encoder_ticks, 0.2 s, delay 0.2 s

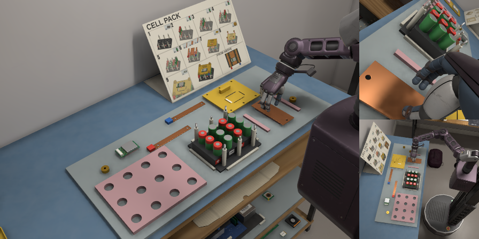R joints 86 56 -104 78 132 -65 -87, 489 -238 910, 0 3 -100, -6 100 3, 33, tips 13 16 105, 20 62 106, 5 62 105, -8 34 55, -18 33 50. Torso joints 677. Base. Camera -198 542 1708, 66 -39 -65, -54 -84 -4
3022,2683,862,2930,3552,1313,1056,33,13,16,105,20,62,106,5,62,105,-8,34,55,-18,33,50,677,0,0,2048

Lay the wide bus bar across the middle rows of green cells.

3032,2670,833,2902,3578,1292,1003,34,13,16,105,19,62,106,5,63,105,-8,34,55,-17,33,50,676,0,0,2048
